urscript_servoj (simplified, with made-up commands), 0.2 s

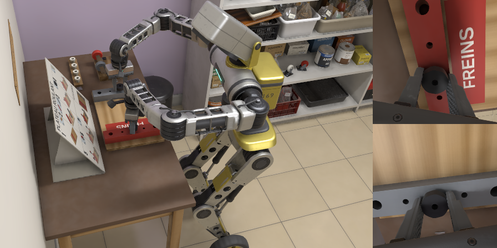R joints 81 55 -85 99 -96 88 -57, 458 -273 884, 0 0 -100, 98 18 0, 35. L joints 93 10 -102 86 -86 79 57, 437 -14 884, 0 0 -100, -31 -95 0, 35. Torso joints 377. Base. Camera 628 1261 2169, -22 -68 -70, -97 23 8
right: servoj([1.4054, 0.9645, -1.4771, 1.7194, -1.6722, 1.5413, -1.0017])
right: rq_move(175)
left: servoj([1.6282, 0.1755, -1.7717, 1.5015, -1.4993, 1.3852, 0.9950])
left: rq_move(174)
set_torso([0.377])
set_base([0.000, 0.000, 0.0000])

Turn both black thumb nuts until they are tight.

right: servoj([1.4198, 0.9605, -1.4954, 1.7159, -1.6658, 1.5353, -0.5232])
right: rq_move(255)
left: servoj([1.6189, 0.1744, -1.7596, 1.4960, -1.5086, 1.3953, 0.5224])
left: rq_move(197)
set_base([0.000, 0.000, -0.0001])
